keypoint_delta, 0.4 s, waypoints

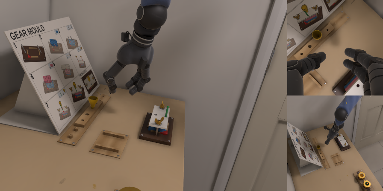R -19 307 795, -19 92 33, 84 -2 55, 42, tips 0 -33 177, 15 32 178, -15 32 178. Base. Camera 1243, 6 38 92, 99 -16 0

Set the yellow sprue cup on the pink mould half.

R433538506476478524444461544t500500500i500500500m500500500 B500500500
